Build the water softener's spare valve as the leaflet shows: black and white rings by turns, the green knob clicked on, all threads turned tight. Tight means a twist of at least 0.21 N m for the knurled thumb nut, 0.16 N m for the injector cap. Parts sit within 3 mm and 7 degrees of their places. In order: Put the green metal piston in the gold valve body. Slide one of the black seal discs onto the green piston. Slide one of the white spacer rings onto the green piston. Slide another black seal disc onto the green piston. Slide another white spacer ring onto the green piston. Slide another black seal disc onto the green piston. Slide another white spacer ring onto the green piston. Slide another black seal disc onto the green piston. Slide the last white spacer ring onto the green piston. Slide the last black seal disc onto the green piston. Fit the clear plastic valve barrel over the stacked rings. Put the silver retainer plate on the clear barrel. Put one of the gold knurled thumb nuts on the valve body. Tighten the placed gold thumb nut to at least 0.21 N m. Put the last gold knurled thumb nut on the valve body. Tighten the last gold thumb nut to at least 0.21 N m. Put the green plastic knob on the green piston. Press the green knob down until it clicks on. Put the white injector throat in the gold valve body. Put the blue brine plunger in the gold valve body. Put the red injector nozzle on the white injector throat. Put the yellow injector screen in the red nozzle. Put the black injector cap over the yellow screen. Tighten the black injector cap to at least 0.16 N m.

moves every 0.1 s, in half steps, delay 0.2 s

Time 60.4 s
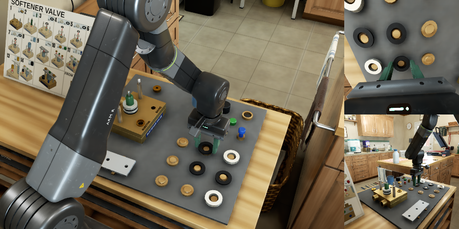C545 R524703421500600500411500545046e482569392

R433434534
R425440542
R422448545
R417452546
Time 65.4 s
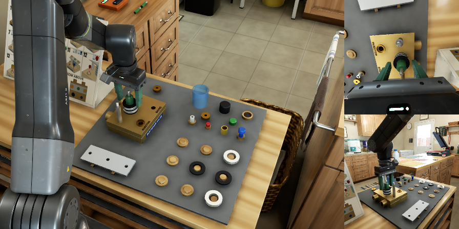C545 R465688455500600500411500545058e444561397

R518436489
R543450475
R567470464
R583490454
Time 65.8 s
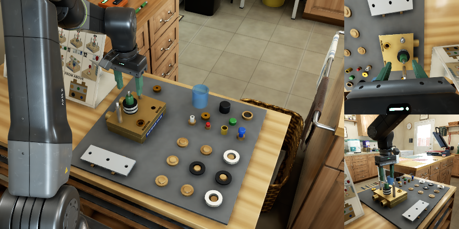C545 R470675453500600500411500545058e445555388

R590506450
R591514448
R588520449
R588524451
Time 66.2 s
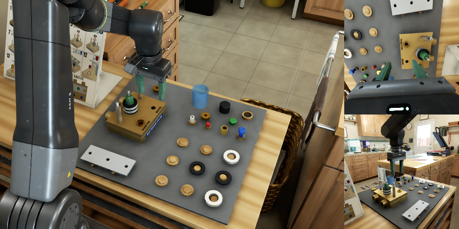C545 R489675442499600500411500545058e454554384

R586526451
R586528451
R585532453
R585534453
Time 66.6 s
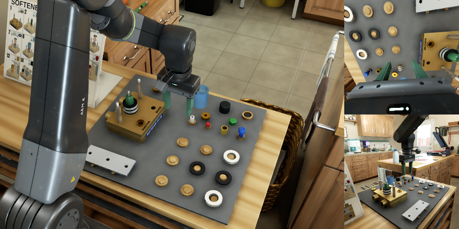C545 R508681432499600500411499545058e465556384

R583536452
R581540453
R578542457
R573542459
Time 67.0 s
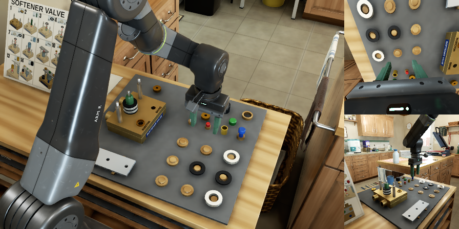C545 R527690421499600500411499545058e478562384

R558538465
R543532475
R526524483
R516518490
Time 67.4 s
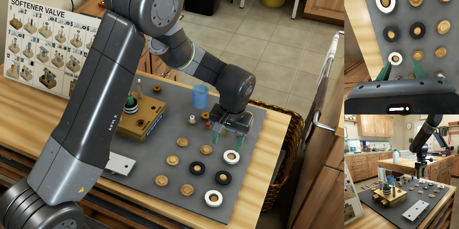C545 R541700413499600500411500545058e490568385

R507510496
R501506498
R499504498
hold
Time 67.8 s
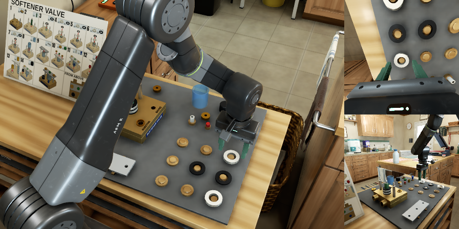C545 R543702412500600500411500545058e492571385

hold
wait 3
R496498501
hold
hold
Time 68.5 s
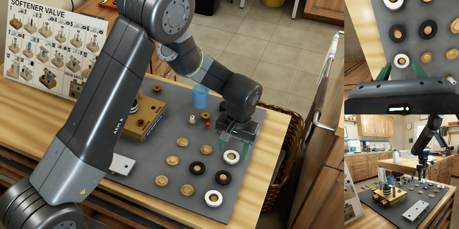C545 R543702412500600500411500545058e492571385

hold
R496510499
R496522499
R498522499
R498514499
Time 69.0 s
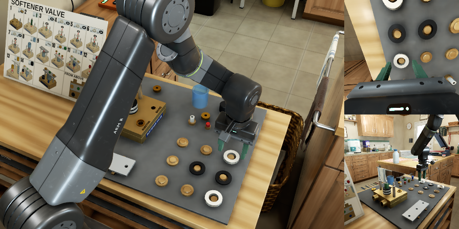C545 R543704412500600500411500545058e493572387

R498510499
hold
R498500499
hold
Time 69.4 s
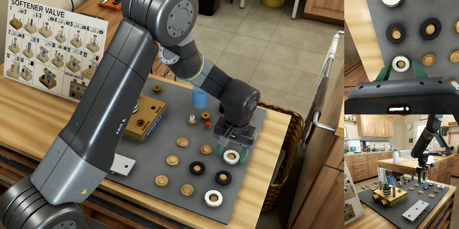C545 R543708412500600500411500545058e494574388

hold
R498498499500500500483
hold
hold
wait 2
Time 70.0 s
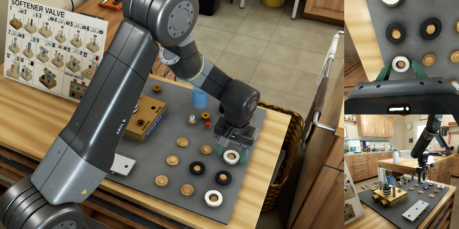C545 R543708412500600500411500545046e494574388

hold
R496488501501500498494
R489468503
R471448512500500500500
R444438527
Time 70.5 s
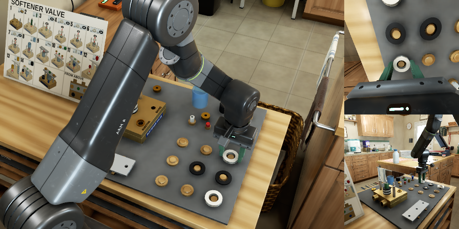C545 R542706413500600500411500545046e492572387

R423440540
R413446545
R411454546
R411458546
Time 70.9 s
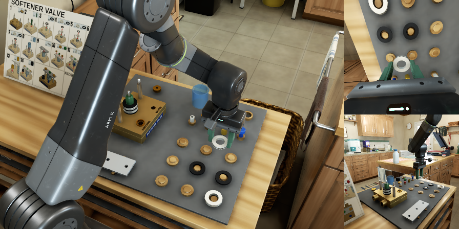C545 R527692421500600500411501545046e479563385

R408460548
R406462547
R406466549
R406468549
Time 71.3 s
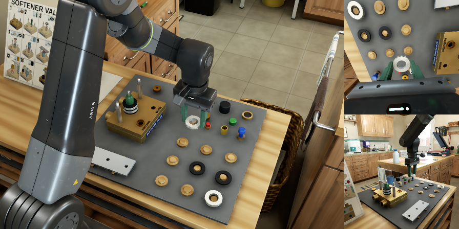C545 R510684431501600500411501545046e465557385

R408470550
R406474547
R408476548
R408480548
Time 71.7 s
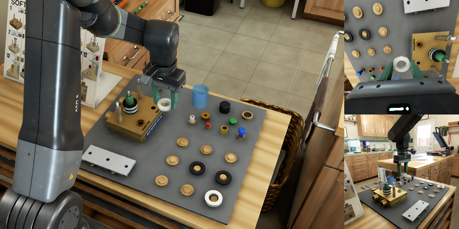C545 R487677444501600499411501545046e453555385

R421488541
R438496532
R456502522
R471504512
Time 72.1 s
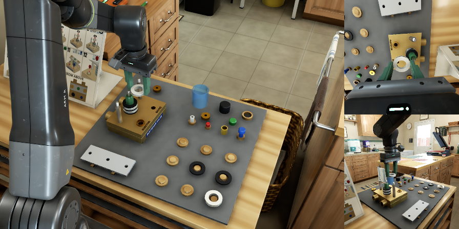C545 R471674452501600499411501545046e445555388

R486506506
R496506501
R498504499
hold
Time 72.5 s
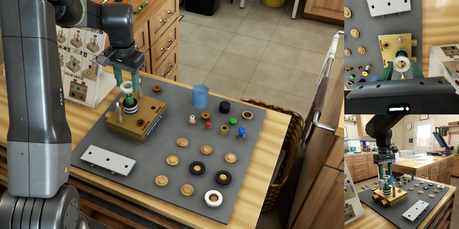C545 R465676456500600500411500545046e443556390

hold
hold
R501500496
R501502496
R501514498
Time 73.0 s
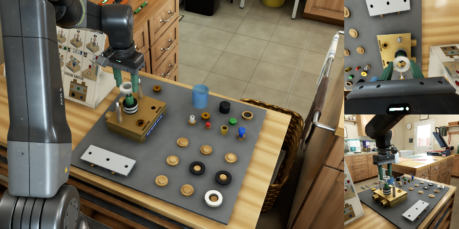C545 R465676456500600500411500545046e443556390

R501530498
R501536498
R501534498
R501532498
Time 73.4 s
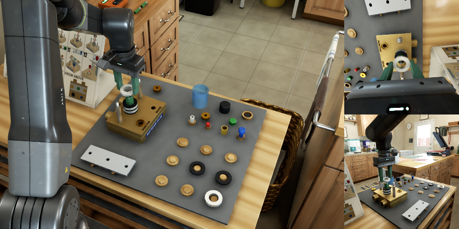C545 R465681456500600500411500545046e443558393

R501528496
R499522498
R499514498
R501508498
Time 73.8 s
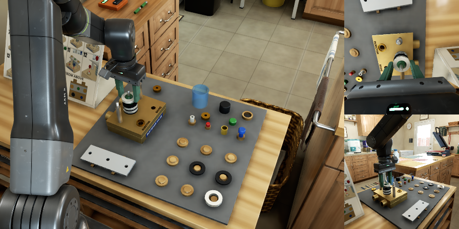C545 R465688456500600500411500545046e444561397

R501504498
hold
hold
hold
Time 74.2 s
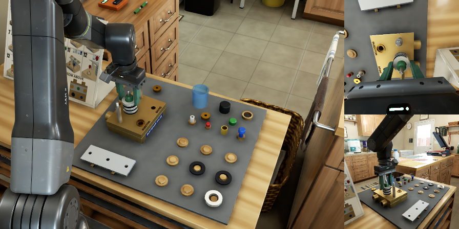C545 R465690456500600500411500545046e444562398

hold
hold
R503498497
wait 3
R499500498500500500512
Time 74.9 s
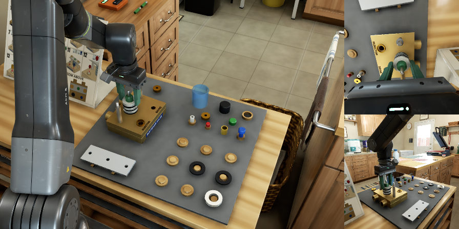C545 R466690455500600500411500545046e444562398

hold
hold
R501498498
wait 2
R501486498
R501464498
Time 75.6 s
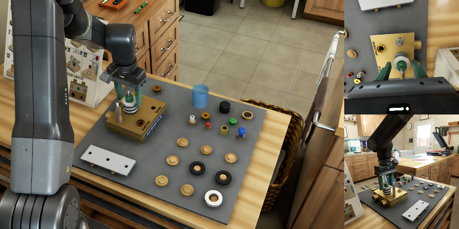C545 R466690455500600500411500545058e444562398

R507444490
R520432477
R540440458
R560460439
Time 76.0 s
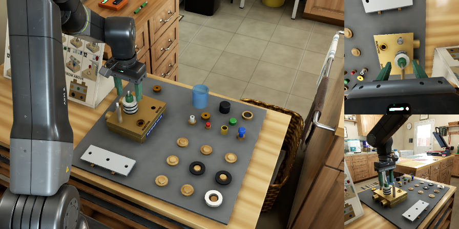C545 R467681454500600500411500545058e444557390

R571484425
R574504422
R574518422
R573526424
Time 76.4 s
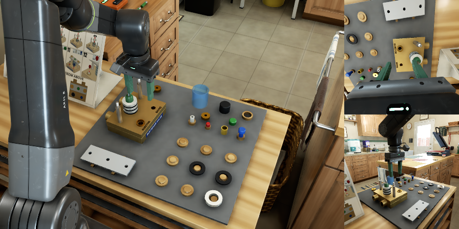C545 R482675438500600500411500545058e450551380

R572532426
R570536427
R567542428
R566548428
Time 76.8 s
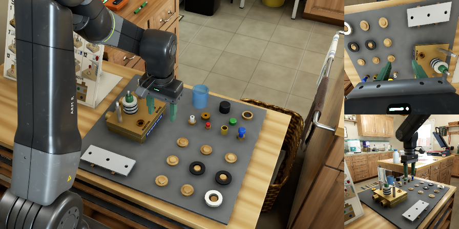C545 R496681424500600500411500545058e459552377

R562552433
R558554440
R546552451
R532546464
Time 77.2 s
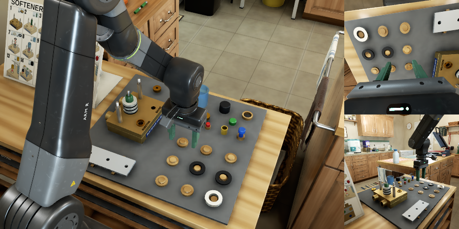C545 R512693407500600500411500545058e472556379

R517534478
R508524488
R504514495
R501508498
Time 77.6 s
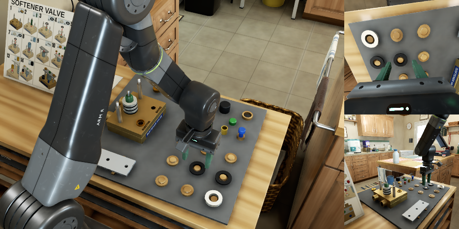C545 R517702402500600500411500545058e479561382

hold
hold
R498500499
hold
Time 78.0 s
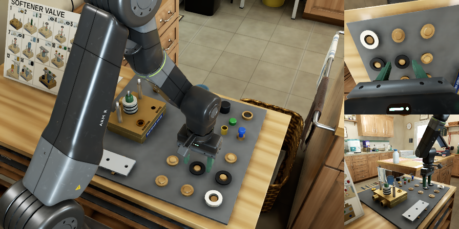C545 R517703402500600500411500545058e480562383

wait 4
R496498499
hold
hold
hold
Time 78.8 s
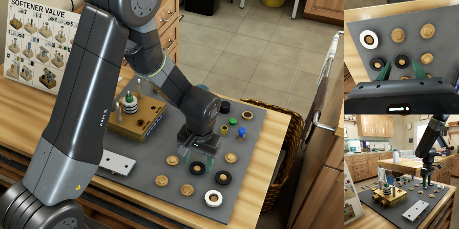C545 R517703402500600500411500545058e480562383

R498510501
R499520504
R499518502
R498512499
